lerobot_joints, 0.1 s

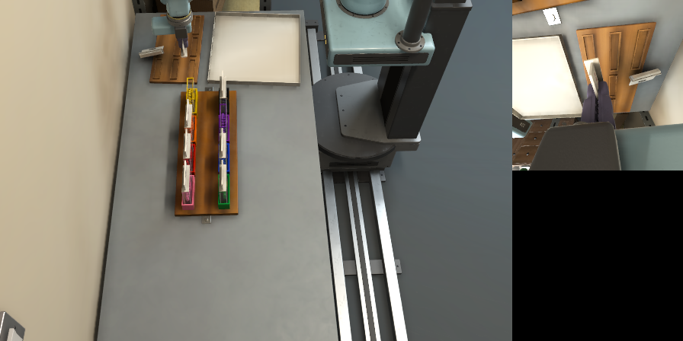R joints -24 46 1 80 -18 64 -87, 609 253 112, 0 0 -100, 100 8 0, 2. Torso joints 495. Base. Camera 434 1413 1281, -1 -53 -85, -100 2 0
{"j1.pos": -24.3, "j2.pos": 46.0, "j3.pos": 0.8, "j4.pos": 79.6, "j5.pos": -18.2, "j6.pos": 63.7, "j7.pos": -86.7, "grip.pos": 2, "t1.pos": 495.3, "forward.pos": 0.0, "left.pos": 0.0, "turn_left.pos": 0.0}

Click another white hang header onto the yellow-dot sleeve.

{"j1.pos": -28.9, "j2.pos": 47.7, "j3.pos": 0.1, "j4.pos": 72.3, "j5.pos": -19.7, "j6.pos": 70.5, "j7.pos": -83.6, "grip.pos": 0, "t1.pos": 495.1, "forward.pos": -0.1, "left.pos": 0.2, "turn_left.pos": 0.0}
